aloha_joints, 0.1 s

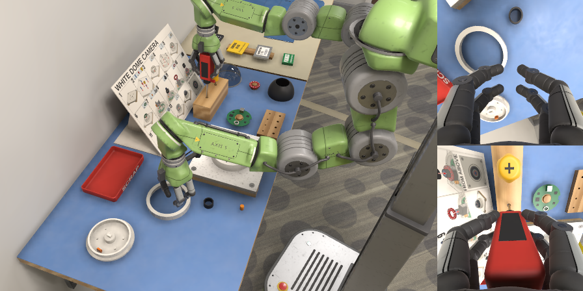R joints -13 53 20 21 141 118 -39, 671 -52 192, -4 1 -100, -97 -22 3, 31, tips 19 -22 145, 18 25 146, -18 27 147, -18 -24 146. L joints 30 -15 66 55 50 -135 4, 441 405 130, 0 0 -100, -96 28 0, 19, tips 18 18 146, 18 -18 146, -18 -18 146, -18 18 146. Torso joints 837. Base. Camera -27 900 1042, 38 -57 -72, -82 -57 2
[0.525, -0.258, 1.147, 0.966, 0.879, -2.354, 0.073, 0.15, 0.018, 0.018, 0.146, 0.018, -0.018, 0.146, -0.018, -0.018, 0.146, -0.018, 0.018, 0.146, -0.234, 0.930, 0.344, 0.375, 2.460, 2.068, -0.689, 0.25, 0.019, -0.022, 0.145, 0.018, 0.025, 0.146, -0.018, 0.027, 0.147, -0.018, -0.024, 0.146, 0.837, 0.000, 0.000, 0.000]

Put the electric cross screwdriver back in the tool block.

[0.525, -0.258, 1.146, 0.967, 0.879, -2.354, 0.073, 0.16, 0.018, 0.018, 0.146, 0.018, -0.019, 0.147, -0.018, -0.017, 0.146, -0.018, 0.019, 0.146, -0.234, 0.943, 0.289, 0.383, 2.490, 2.015, -0.661, 0.13, 0.018, 0.006, 0.132, 0.019, -0.017, 0.124, -0.018, -0.017, 0.124, -0.017, 0.017, 0.124, 0.837, 0.000, 0.000, 0.000]
